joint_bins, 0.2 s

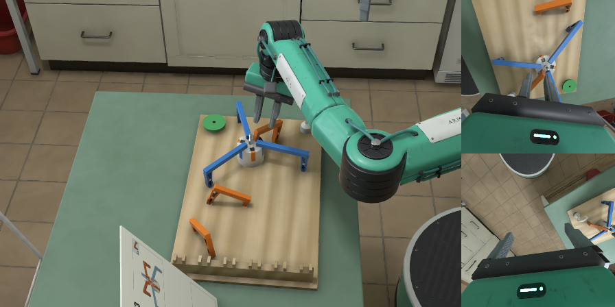R joints 107 17 -85 100 -73 97 -95, 497 19 1118, 0 0 -100, 0 100 0, 110. L joints 90 51 -88 98 79 -94 -40, 628 328 969, 10 16 -98, 99 6 11, 25. Torso joints 606. Camera 193 1358 2032, 31 -62 -72, -91 -42 -3

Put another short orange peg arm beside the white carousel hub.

129 128 129 127 129 129 128 255 130 142 127 130 127 135 194 58 125
